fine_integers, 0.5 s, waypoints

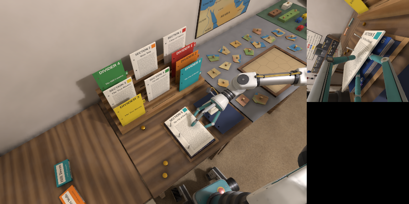R 402 4 808, -16 91 -39, 9 -38 -92, 21, tips 0 -16 199, 16 9 200, -15 9 199. Base. Camera 125 276 1607, 52 -15 -84, -41 -91 -9
40211,361,80783,-19672,-1905,1002,2085,0,-1552,19940,1551,871,19954,-1488,855,19948,0,0,0

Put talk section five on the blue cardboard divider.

41196,-5723,81905,-21686,-1758,870,2069,0,-1638,19939,1537,771,19968,-1486,807,19950,7,2,1
